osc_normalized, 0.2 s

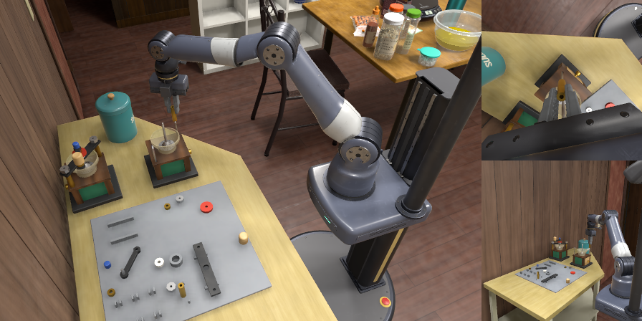R 536 -357 210, 1 0 -100, -89 46 -1, 14. Base. Camera 645 656 977, -22 -67 -71, -95 33 -1

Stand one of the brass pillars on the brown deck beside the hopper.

[-0.001, 0.000, -0.028, 0.000, 0.000, 0.000, 1.00, 0.000, 0.000, 0.000]
